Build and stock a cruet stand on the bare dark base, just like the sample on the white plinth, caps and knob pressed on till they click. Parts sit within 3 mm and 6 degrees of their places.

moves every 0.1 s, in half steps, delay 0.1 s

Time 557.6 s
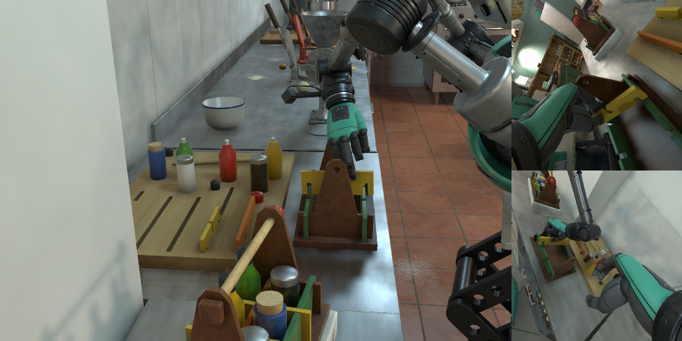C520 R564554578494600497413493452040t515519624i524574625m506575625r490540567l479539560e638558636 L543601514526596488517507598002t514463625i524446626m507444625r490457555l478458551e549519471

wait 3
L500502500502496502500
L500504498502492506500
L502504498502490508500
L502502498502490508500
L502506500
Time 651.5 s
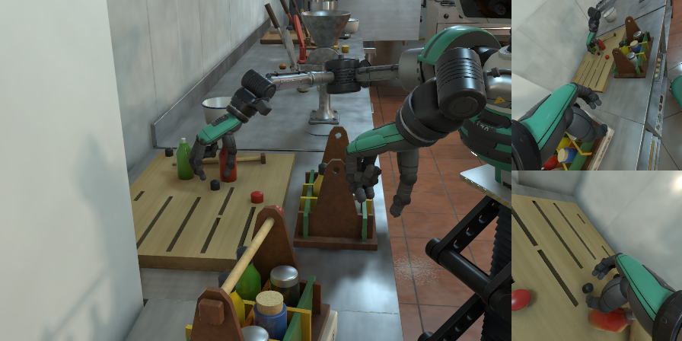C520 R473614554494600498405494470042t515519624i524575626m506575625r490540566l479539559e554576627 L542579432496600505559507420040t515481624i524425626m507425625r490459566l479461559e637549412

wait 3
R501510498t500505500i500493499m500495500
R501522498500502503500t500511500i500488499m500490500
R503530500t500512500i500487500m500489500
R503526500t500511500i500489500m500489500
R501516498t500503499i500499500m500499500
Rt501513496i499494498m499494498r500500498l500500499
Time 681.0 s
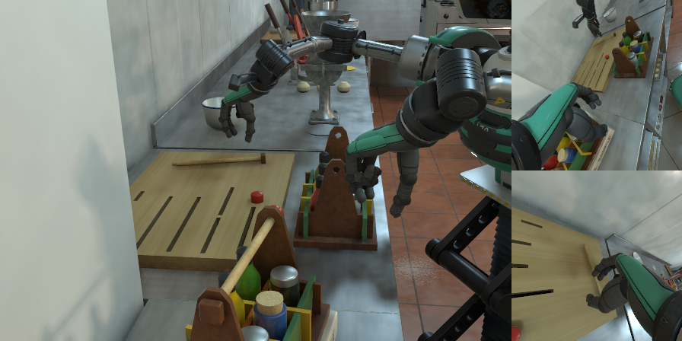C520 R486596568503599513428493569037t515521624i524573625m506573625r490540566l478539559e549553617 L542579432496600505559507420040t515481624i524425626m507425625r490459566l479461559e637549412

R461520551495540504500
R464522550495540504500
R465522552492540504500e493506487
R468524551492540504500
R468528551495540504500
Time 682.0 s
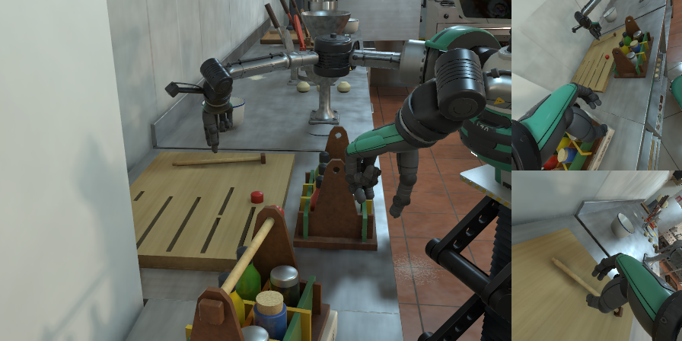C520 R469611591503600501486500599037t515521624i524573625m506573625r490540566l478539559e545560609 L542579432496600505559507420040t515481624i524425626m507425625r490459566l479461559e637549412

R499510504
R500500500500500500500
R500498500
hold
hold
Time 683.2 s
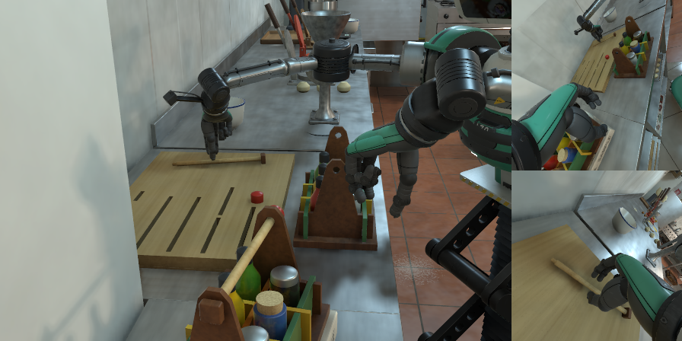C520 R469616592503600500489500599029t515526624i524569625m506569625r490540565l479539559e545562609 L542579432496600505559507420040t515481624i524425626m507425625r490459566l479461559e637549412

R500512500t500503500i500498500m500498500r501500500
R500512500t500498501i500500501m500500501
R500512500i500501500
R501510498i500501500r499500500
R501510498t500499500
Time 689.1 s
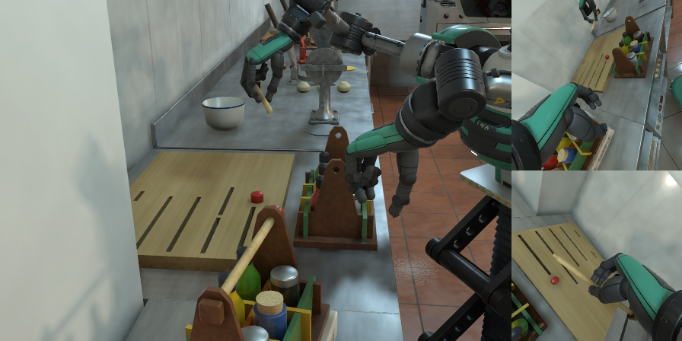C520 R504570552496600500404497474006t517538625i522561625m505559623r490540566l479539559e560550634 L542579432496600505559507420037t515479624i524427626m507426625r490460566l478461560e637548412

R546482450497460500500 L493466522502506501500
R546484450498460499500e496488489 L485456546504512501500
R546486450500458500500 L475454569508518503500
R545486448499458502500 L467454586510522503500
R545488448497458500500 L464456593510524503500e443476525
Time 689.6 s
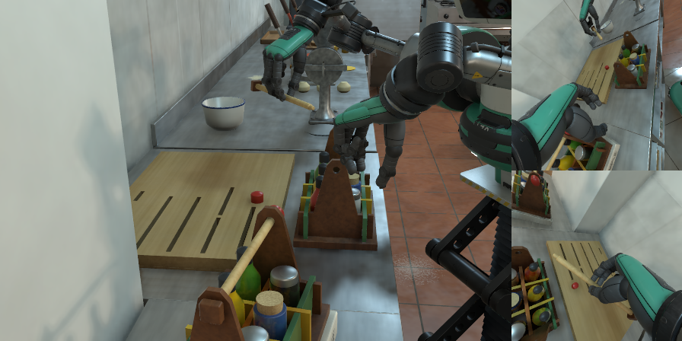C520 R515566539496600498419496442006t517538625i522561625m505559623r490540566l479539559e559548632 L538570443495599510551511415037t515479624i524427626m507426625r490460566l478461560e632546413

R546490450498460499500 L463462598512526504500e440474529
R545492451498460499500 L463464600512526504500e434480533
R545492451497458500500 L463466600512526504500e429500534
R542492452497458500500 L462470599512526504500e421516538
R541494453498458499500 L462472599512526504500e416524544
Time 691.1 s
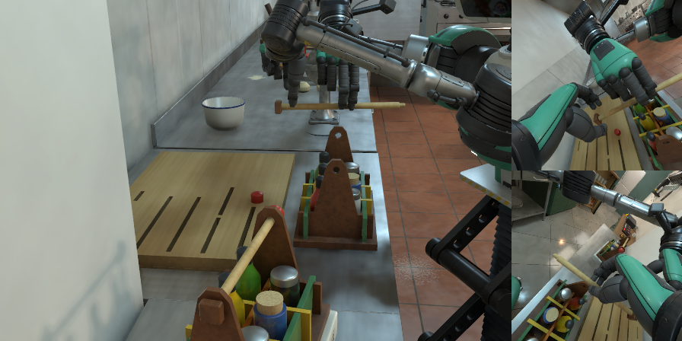C520 R541563509501600493498493400006t517538625i522561625m505559623r490540566l479539559e548549613 L515557506501593536498536407037t515479624i524427626m507426625r490460566l478461560e586549448

hold
hold
hold
R500500500502500501500 L498498499
hold
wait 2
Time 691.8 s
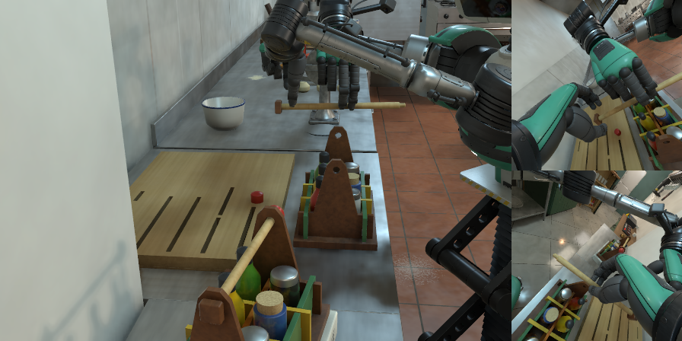C520 R541563509501600494498494400006t517538625i522561625m505559623r490540566l479539559e548549613 L515557506501593536498536407037t515479624i524427626m507426625r490460566l478461560e586549448

L501506506499506502500t500496500i500506500m500505500
L501514511499512502500
L499524517502518501500t500496500m500505500
L500526520502522501500m500501500
L501530518500516500500t500493499i500504499m499503499r500500498l501500498
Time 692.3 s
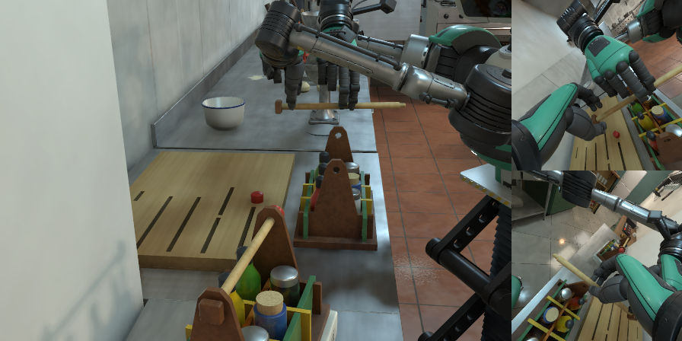C520 R541563509501600494498494400006t517538625i522561625m505559623r490540566l479539559e548549613 L515560509503593536489537408028t515475624i524433626m507432625r490460566l478461560e584550451

L501528516499510502500t500501500i500501500m500501500r500501500l501500500
L501518508t500495499i500503499m500504499r500500499l501500499
Lt500502501i500498501m500500501r500500501l500500501
Li500498500
hold
L500500500m500499500
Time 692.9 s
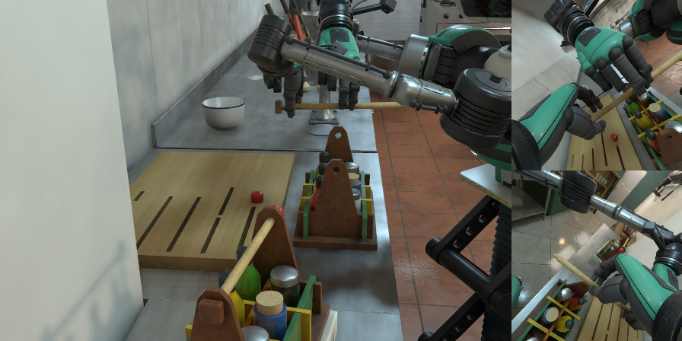C520 R541563509501600494498494400006t517538625i522561625m505559623r490540566l479539559e548549613 L515565511505593536483536408025t515473624i524433625m506433626r490460566l479461560e582552455

hold
Lt501492500i498503500m498504500
Lt500491499i498505499m498507497
Lt501490499i499506499m498507497
Lt501489499i500506499m499507497
Lt502490498i500505499m500506498
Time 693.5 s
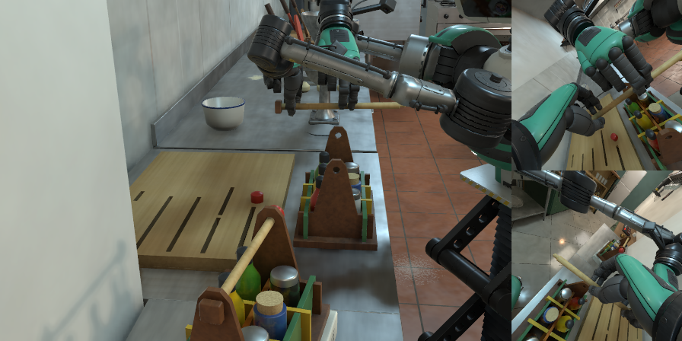C520 R541563509501600494498494400006t517538625i522561625m505559623r490540566l479539559e548549613 L515565511505593536483536408011t516465624i522438624m504439623r490460566l479461560e582552455

Lt501489498i499506499
Lt501486496i499506498m501506498
Li499506498
Lt500485495
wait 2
Rt500508498i500496499m500497499
Rt499500500i500499500m500499500
Rt500499500i500501500m500501500
Rt500499500i500502500m500502500
Rt500499500i500503500m500503500
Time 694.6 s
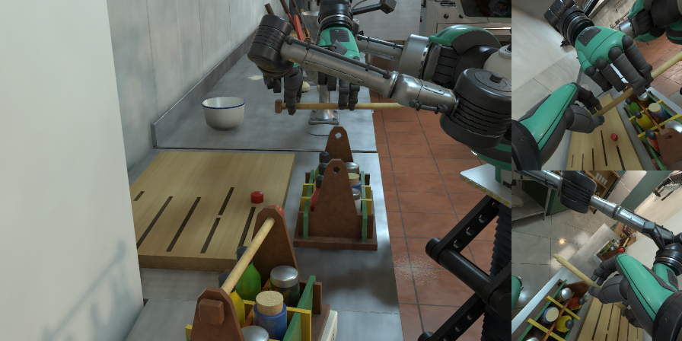C520 R541563509501600494498494400009t517536625i522561625m504559624r490540566l479539559e548549613 L515565511505593536483536408007t516462625i521439625m504440623r490460566l479461560e582552455

Rt500498500i500503500m500503500
Rt499488499i500509500m500510501
Rt499485499i501512500m501513501
Ri501509500m501511501
Rt499493500m501504501
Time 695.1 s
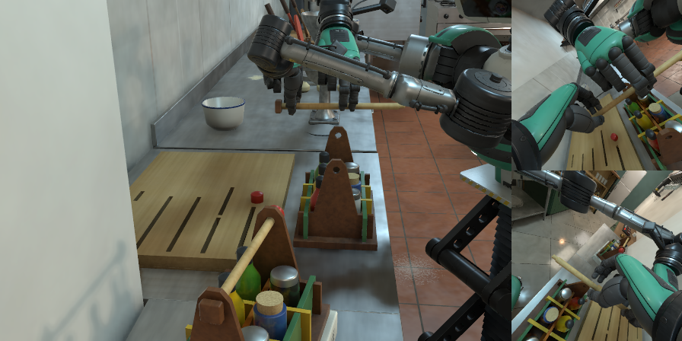C520 R541563509501600494498494400028t516527625i522570625m505569624r490540566l479539559e548549613 L515565511505593536483536408007t516462625i521439625m504440623r490460566l479461560e582552455

Ri501499500
hold
Rm501499500
Rm501500500
R502494501
R502484501
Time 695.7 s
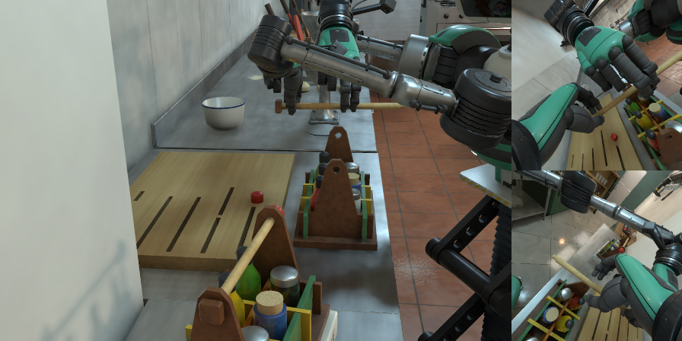C520 R541563509501600494498494400038t515520625i524573625m506573625r490540566l479539559e548549613 L515565511505593536483536408007t516462625i521439625m504440623r490460566l479461560e582552455

R500472503 L502494494500496500500
R500464503 L504484485498492499500
R500462503500502500500 L506480469498482499500
R500466503500508500500 L511484456498474499500
R500478503501518498500 L512496441498466499500e550504415
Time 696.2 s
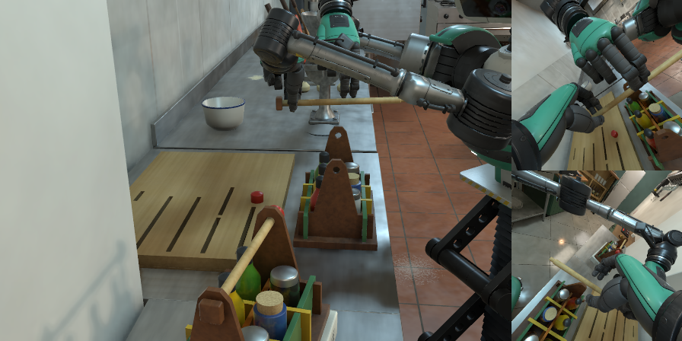C520 R541556510501600494497494400038t515520625i524573625m507573625r490540566l479539559e548546612 L515562507502594535491535407007t516462625i521439625m504440623r490460566l479461560e584552451

R500490503502528497500 L514502435498464499500e557504415
R498502506504534495500 L514508433498462499500e561506421
R497506508504536495500 L514508435498462499500
R498512509504538495500 L514514435498460499500
R500516507505538496500e510482510 L514516435498460499500
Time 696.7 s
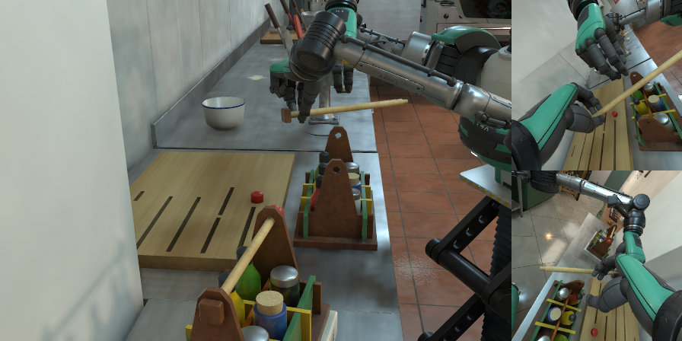C520 R540555511503600496471497404038t515520625i524573625m507573625r490540566l479539559e550543613 L518564491492594533521534408007t516462625i521439625m504440623r490460566l479461560e598553431

R498516506505540496500 L513516434498462499500
R497518508504540495500 L513516434497462498500
R498520509505540494500 L513518434497462498500
R497520508505538494500 L511518436496460499500e564496466
R498520506505538496500 L511518436497460500500
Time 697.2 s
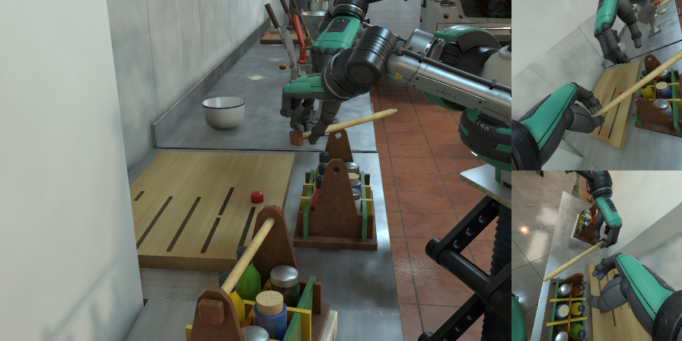C520 R540560513506600498441502420038t515520625i524573625m507573625r490540566l479539559e552540615 L521568474483595526551531420007t516462625i521439625m504440623r490460566l479461560e613556419

R497522508505538496500 L513518437498462499500
R498524509505538496500 L513522437498462499500
R498524509504538495500 L512524439497462498500
R497524508504540495500e503484490 L512526439496460499500
R497524508504540495500 L512528441496460499500
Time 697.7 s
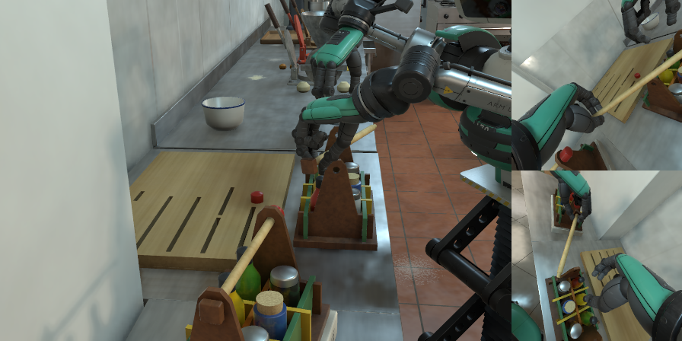C520 R539566515510600499418507444038t515520625i524573625m507573625r490540566l479539559e552537613 L523574458477596517575529441007t516462625i521439625m504440623r490460566l479461560e628556413

R500526507506540495500 L514532443496462499500
R500530507506538495500 L514536445497462498500
R497530508504538495500 L512542451498462499500
R497534508504538495500 L511550463498464499500
R497536508504538495500 L510554477498472499500
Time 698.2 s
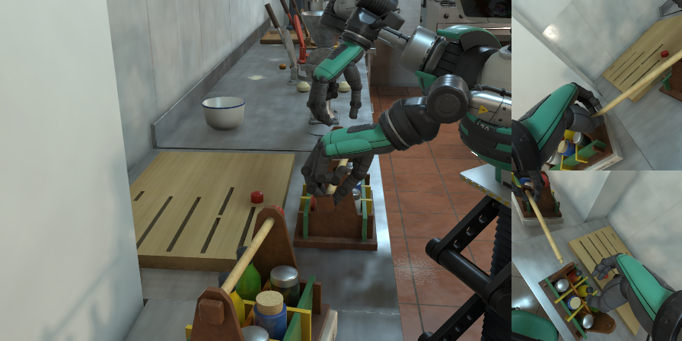C520 R539573517514599499404513475038t515520625i524573625m507573625r490540566l479539559e552535609 L526583444473596507591527468007t516462625i521439625m504440623r490460566l479461560e640558410

R497540508506538495500e497492480 L508550496498482499500
R497546508505538494500e496496479 L505538506e507502498
R498552509505536496500
R498554506502528497500 L500502500499498502500
R499552504502518497500
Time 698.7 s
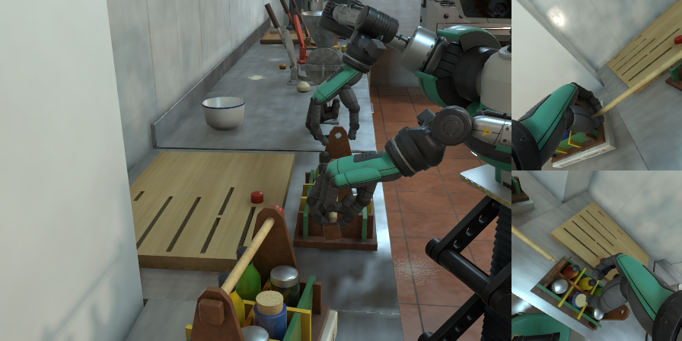C520 R538584519517599498402517507038t515520625i524573625m507573625r490540566l479539559e550535605 L527592443473596503594527478007t516462625i521439625m504440623r490460566l479461560e643559409

R500540503501510498500 L502500501500500500500
hold
hold
L500498500
hold
R500500500
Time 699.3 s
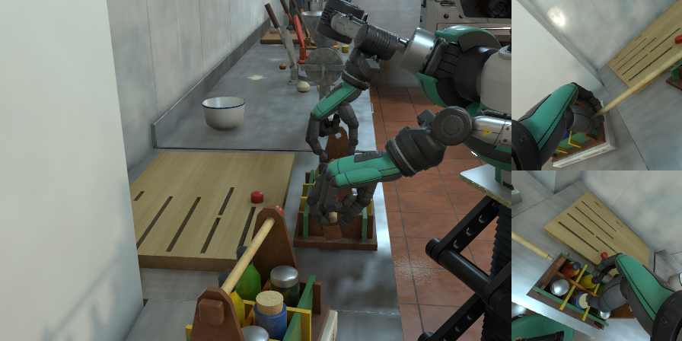C520 R538591519518598497403518513038t515520625i524573625m507573625r490540566l479539559e549537603 L527592443473596503594527479007t516462625i521439625m504440623r490460566l479461560e643559409

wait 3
L502498504
L504496505503500500500
L505496506
L502498504503500500500
L502500504
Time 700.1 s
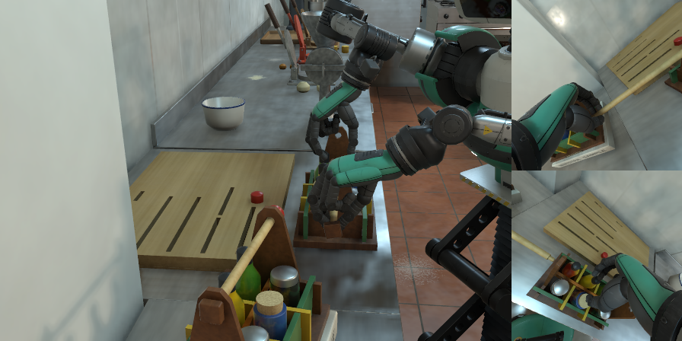C520 R538591519518598497403518513038t515520625i524573625m507573625r490540566l479539559e549537603 L528592444473596504594527479007t516462625i521439625m504440623r490460566l479461560e644559409

L501500506
L503498510
L501498511
L500498513
L500500513
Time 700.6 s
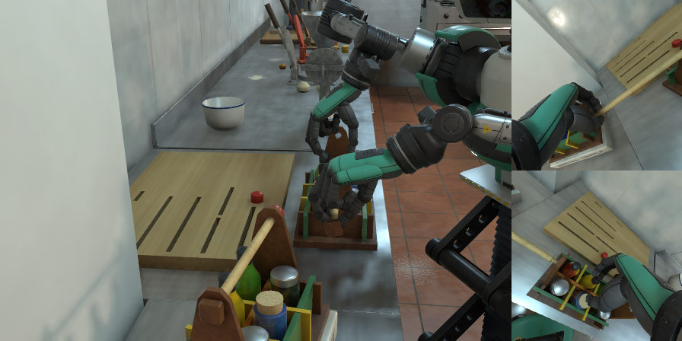C520 R538591519518598497402518513038t515520625i524573625m507573625r490540566l479539559e549537603 L528592446473596504594527479007t516462625i521439625m504440623r490460566l479461560e643559409

L503500512
L503500512
L503498512
L501498511
L501500508
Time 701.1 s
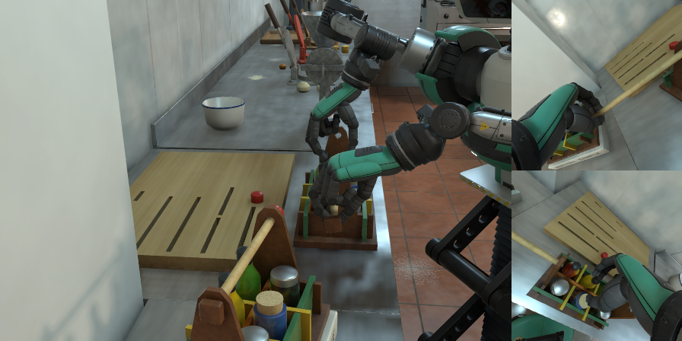C520 R538591519518598497402518513038t515520625i524573625m507573625r490540566l479539559e549537603 L529592449473596504594527479007t516462625i521439625m504440623r490460566l479461560e643559409

L501500506
hold
hold
hold
L502498517
L504498534
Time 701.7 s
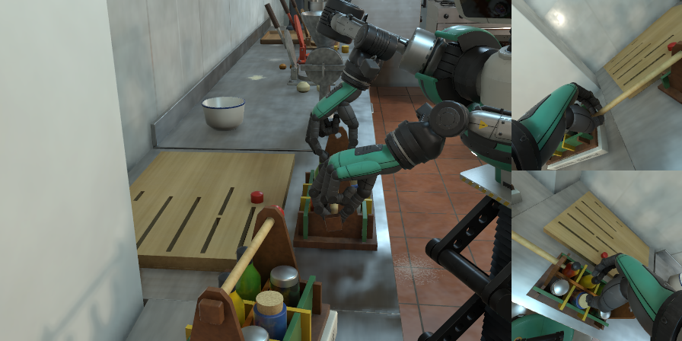C520 R538591519518598497402518513038t515520625i524573625m507573625r490540566l479539559e549537603 L529592450473596504594527479007t516462625i521439625m504440623r490460566l479461560e642559409

L506498548500502500500
L508500552
L507500553
L507500553
L507498553e475486506
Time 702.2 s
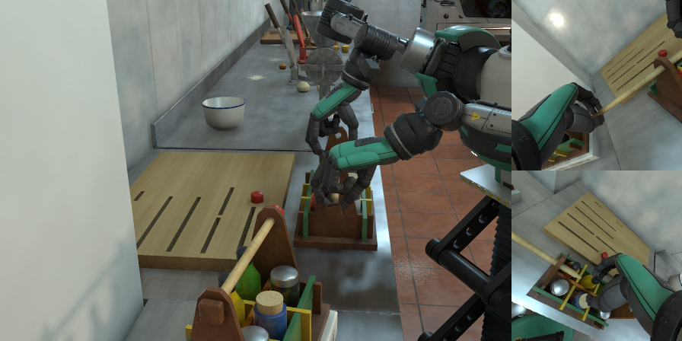C520 R538591519518598497403518513038t515520625i524573625m507573625r490540566l479539559e549537603 L530592461473596504594527478007t516462625i521439625m504440623r490460566l479461560e639559410

L509498554
L507498556
L507500553
L506498548
L505498536
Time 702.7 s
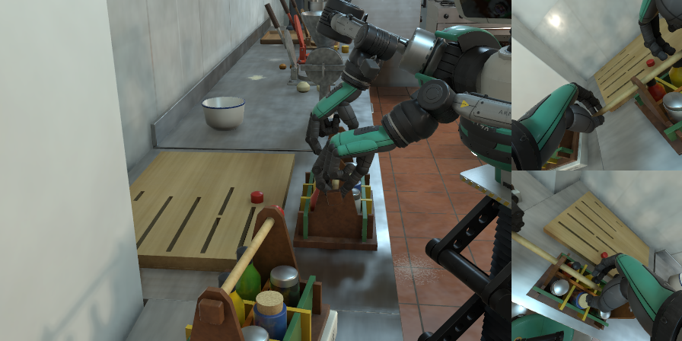C520 R538591519518598497402518513038t515520625i524573625m507573625r490540566l479539559e549537603 L532592474473596504594527478007t516462625i521439625m504440623r490460566l479461560e633556411

L503500522
hold
hold
hold
R502500497500496500500t500506500i500496501m500495500
R504500495497492500500
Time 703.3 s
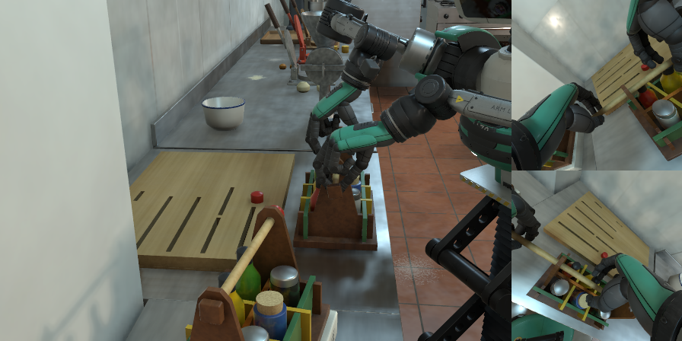C520 R538591519518598497402518513038t515520625i524573625m507573625r490540566l479539559e549537603 L533592479473596505594527478007t516462625i521439625m504440623r490460566l479461560e630556412

R504500495497490500500i500496500m500495500
R502500497497492500500t500503499
Rt500507498i500496499m500496499r500501498l500500499
Rt500502500i500498500m500499500r501500500l500499500
R500500500t500504499i500497499m500498499r500500499l500500499
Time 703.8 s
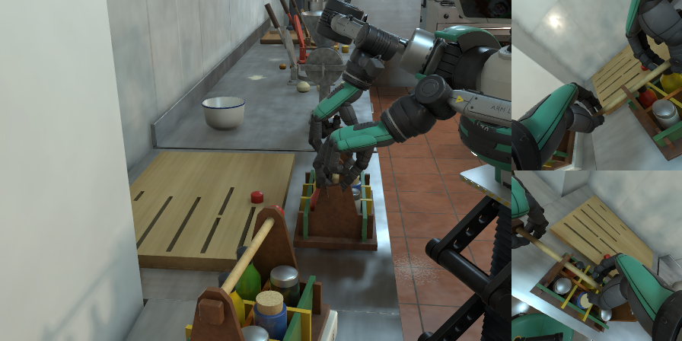C520 R539591518518598497402518507025t515528624i524568625m507567625r490540566l479539559e549538604 L533592479473596505594527478007t516462625i521439625m504440623r490460566l479461560e630556412

Rt500496501i500501500m500501500r500500501l500500501
hold
Rt500504501i498498500m499496500
Rt500505500m499495498
Rt500506500i499496500m499495498
Rt501507499i500496499m499495498
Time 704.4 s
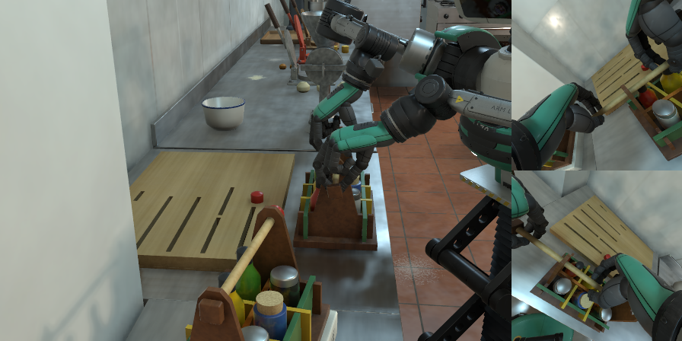C520 R539591518518598497402518507018t515531624i522565625m506563624r490540566l478539560e549538604 L533592479473596505594527478007t516462625i521439625m504440623r490460566l479461560e630556412

Rt501507499i500496499m499496499
Rt501508499i499495499m499496499
Rt501508499m499496499
Rt500509498m499496499
Rt500511497i500496499m499495498
Rt499512497
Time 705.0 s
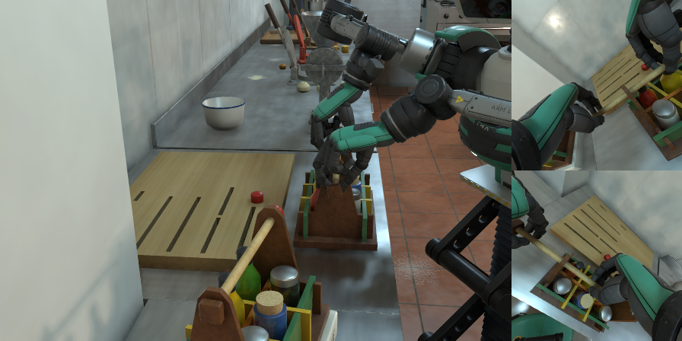C520 R539591518518598497402518507008t516537625i521561624m504559623r490540566l478539560e549538604 L533592479473596505594527478007t516462625i521439625m504440623r490460566l479461560e630556412

Ri500495499
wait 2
Lt500489496i500505498m500505498
Lt500496499i500502500m500502500
L500498500t500501500i500499500m500499500
Lt500501500i500499500
Lt500502500i500498500m500498500
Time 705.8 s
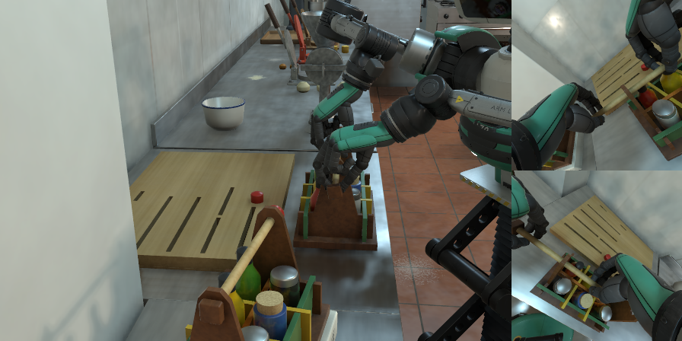C520 R539591518518598497402518507008t515538625i522561625m503559623r490540566l478539560e549538604 L533592479473596505594527478009t516463625i522438625m504440624r490460566l479461560e630556412

Lt500502500i500497500m500497500
Lt500507499i500494500m500494500
Lt499512500i501491501m501490501
Li501493500m501492501
Li501497500m502496501
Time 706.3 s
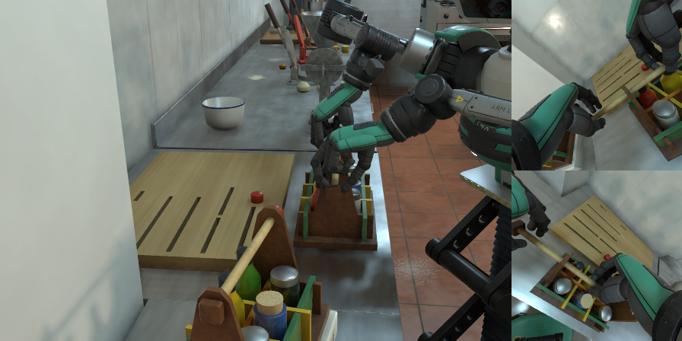C520 R539591518518598497402518507008t515538625i522561625m503559623r490540566l478539560e549538604 L533592479473596505594527478022t516470624i522432625m504433624r490460566l479461560e630556412

Lt500503500i501501500m501500501
hold
hold
hold
L503496500
L506484499
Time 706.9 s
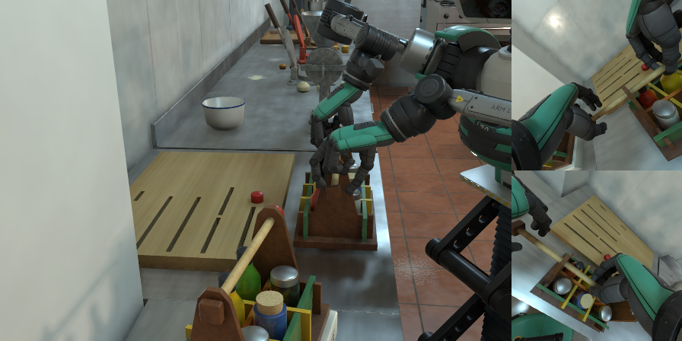C520 R539591518518598497402518507008t515538625i522561625m503559623r490540566l478539560e549538604 L533592479473596505594527478032t515477625i523430625m506429625r490460566l479461560e630556412

R500500503 L508472499
R502498514 L510464500
R505498529 L510466500
R507498543 L507478500
R508500549
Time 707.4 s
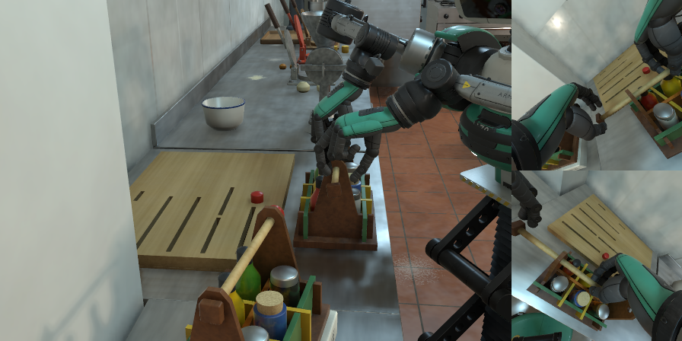C520 R539591522518598497402518507008t515538625i522561625m503559623r490540566l478539560e549538607 L535585479473596505594527478032t515477625i523430625m506430625r490460566l479461560e632554412

R507500550
R506498548503498500500e518502549
R504498544
R505498536
R503500522
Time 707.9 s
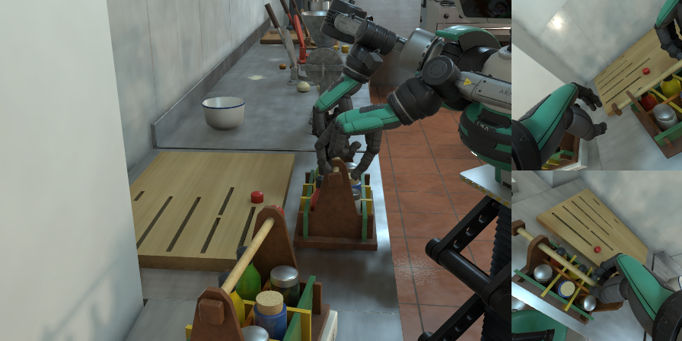C520 R541591534518598497402518506008t515538625i522561625m503559623r490540566l478539560e553540618 L535584479473596505594527478032t515477625i523430625m506430625r490460566l479461560e632554412

hold
hold
R501500498
hold
hold
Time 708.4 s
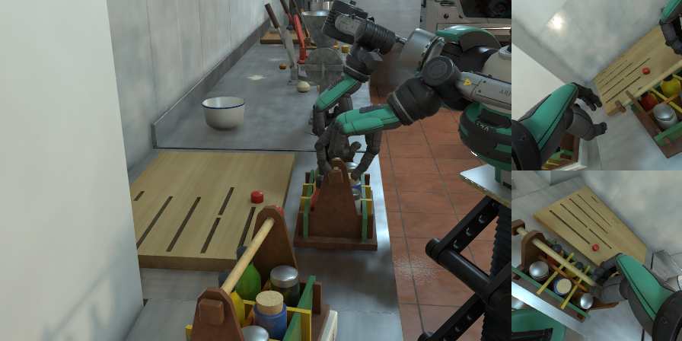C520 R541591535518598498402518506008t515538625i522561625m503559623r490540566l478539560e554541621 L535585479473596505594527478032t515477625i523430625m506430625r490460566l479461560e632554412

hold
hold
R499498494498500499500
hold
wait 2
R502500507499500502500
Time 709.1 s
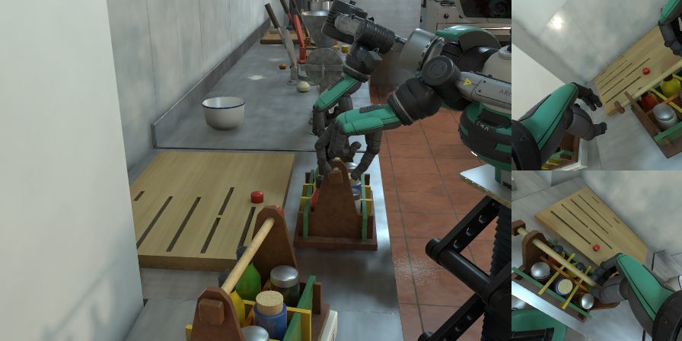C520 R541591535518598497402518506008t515538625i522561625m503559623r490540566l478539560e554541621 L535585479473596505594527478032t515477625i523430625m506430625r490460566l479461560e632554412

R501500511
R502498514
R500498513
R501498511
R501500511
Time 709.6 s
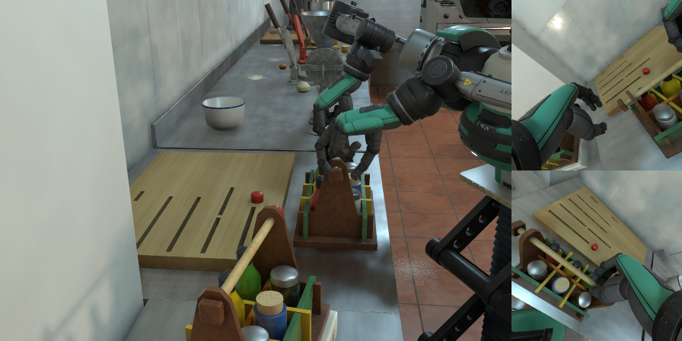C520 R541591537518598496402518506008t515538625i522561625m503559623r490540566l478539560e555542623 L535585479473596505594527478032t515477625i523430625m506430625r490460566l479461560e632554412

R503500512
R503500512
R503498512
R500498513
R500500513
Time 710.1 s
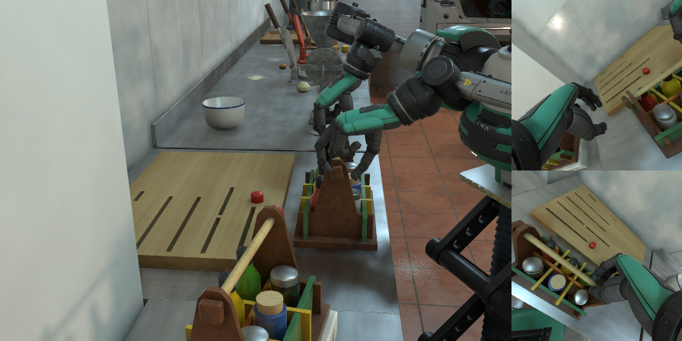C520 R542591540518598496402518506008t515538625i522561625m503559623r490540566l478539560e557543626 L535585479473596505594527478032t515477625i523430625m506430625r490460566l479461560e632554412

R501500511
hold
hold
hold
R502500494502498507500
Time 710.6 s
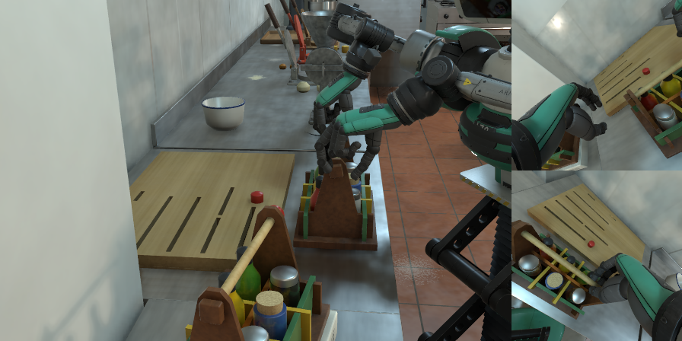C520 R542591542518598496402518506008t515538625i522561625m503559623r490540566l478539560e558543628 L535585479473596505594527478032t515477625i523430625m506430625r490460566l479461560e632554412

R503500490503498512500
R504500491503498515500
R504500495502500514500
R503500500
hold
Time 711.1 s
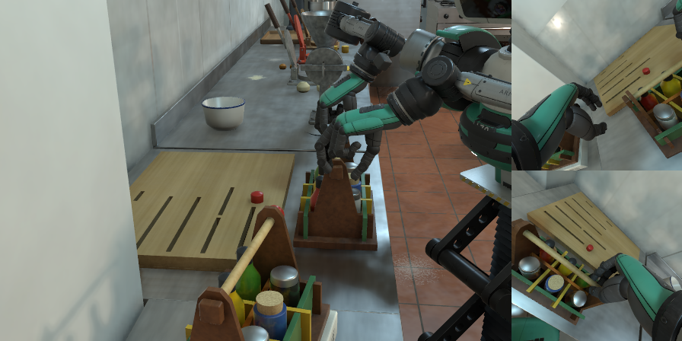C520 R542591540508600499400508505007t515538625i522561625m503559623r490540566l478539560e557542626 L535585479473596505594527478032t515477625i523430625m506430625r490460566l479461560e632554412

hold
hold
Rt500506498i500497499m500497499 Lt500494500i500505500m500505500
Rt500499500i500499500m500499500
Ri500501500m500501500 Lt500494500i500505500m500505500
Rt500499500i500502500m500502500 Lt500495500i500505500m500506500
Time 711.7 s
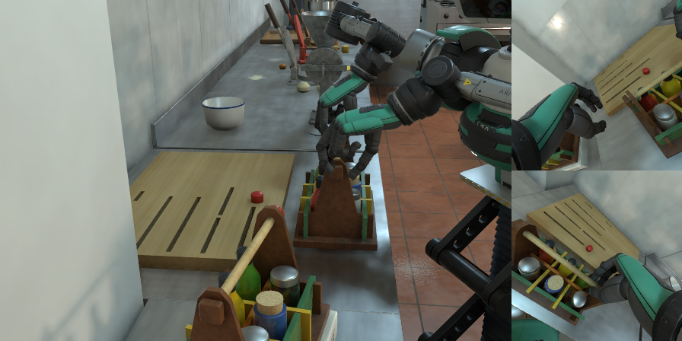C520 R542591540508600499400508505009t515536625i522562625m502560623r490540566l478539560e557542626 L535585479473596505594527478023t515472625i523434625m506434626r490460566l479461560e632554412

Rt500498500i500503500m500503500 Lt500495500i500505500m500505500
Rt500497500i500503500m500503500 Lt500495500i500505500m500506500
Rt500488499i500509500m501510501 Lt500495500i500506500m500506500
Rt500484499i501514500m502516501 Lt500495500i500505500m500506500
Rt500484499i501514500m503517501 Lt500494500i500506500m500506500
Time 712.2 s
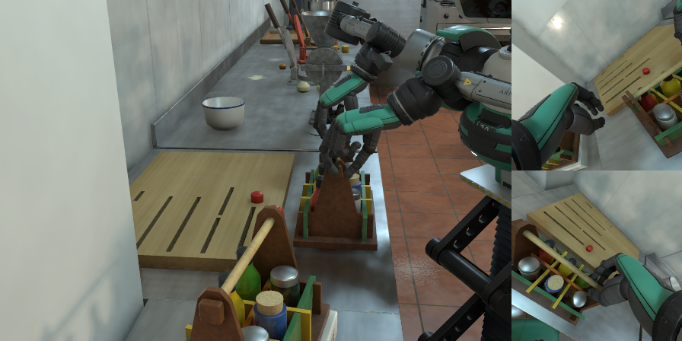C520 R542591541508600499400508505024t515530625i522569625m503567624r490540566l478539560e557542626 L535585479473596505594527478008t515465625i524442626m506442626r490460566l479461560e632554412

Ri501508500m502510501 Lt500494500i500506500m500506500
Ri501501500m502503501 Lt500494500i500506500
Rm501498500 Lt500494498i500504499m500504498l500500499
Rm501497500 Lt501488496i499506498m500506497r500500497l500500498
Lt501487495i498507497m500507497l501500497
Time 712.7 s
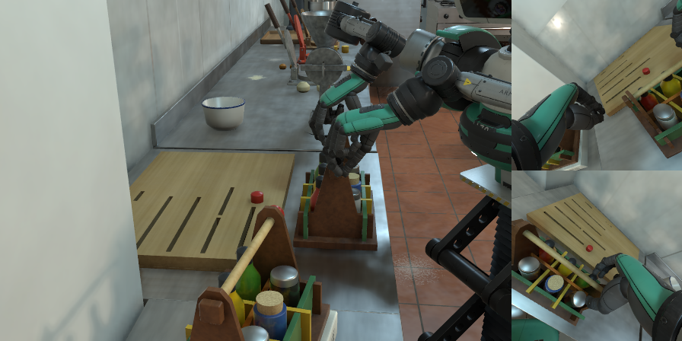C520 R542591541508600499400508505047t515517624i524578625m506579625r490540566l478539560e557542626 L535585479473596505594527478000t515458625i524449626m506449625r490460566l479461559e632554412

R500490500 L500490500501498498500t501491497i499505498m500505498r500500497l501499497
R500472500 L500476500506496495500t500497499i499502499m500502499r500500497
R488452499500502503500e507478498 L498468499513494493500r500500497l500500498
R471444498502506504500e506472492 L497472498521492486500r500499498l500499498
R446458494502510504500 L496480495526488482500t500496499l500500499
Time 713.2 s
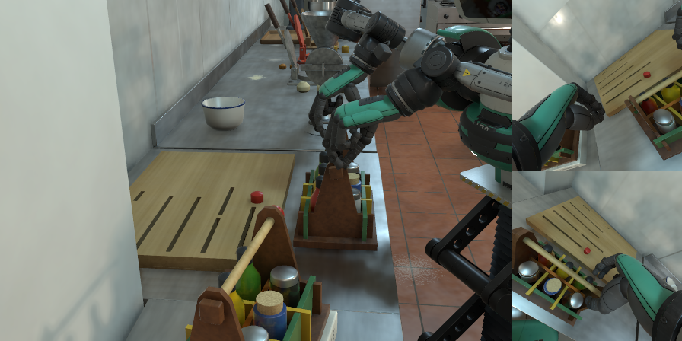C520 R541585540506600499400507506047t515516624i524578625m506577625r490540566l478539560e557540625 L535580479477597510595524483000t515458624i524449625m507450625r490460561l479461555e632553412

R422492490502512507500 L495490494530486480500i500502499m499502499r500499500
R409526488501516508500 L495498494532484482500t500496498
R406546488503516510500 L494502495532484482500
R411554488501516508500 L495506496530486480500
R414560487503516510500e479516469 L497510498530486480500e500502503
